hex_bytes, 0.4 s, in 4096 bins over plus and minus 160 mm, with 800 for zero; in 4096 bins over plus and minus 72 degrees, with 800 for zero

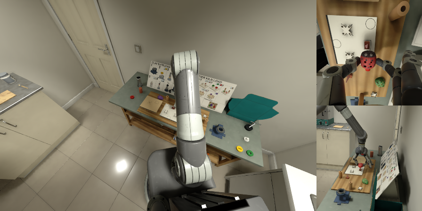R 186 803 630, 0 100 0, 44 0 90, 40, tips 0 -36 176, 30 103 173, 0 28 178, -30 95 177. Base. Camera 906, 0 80 61, 100 0 0

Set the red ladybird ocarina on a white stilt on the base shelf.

7A16778098007FA480D5D800800800800800800800800800800800800800800800
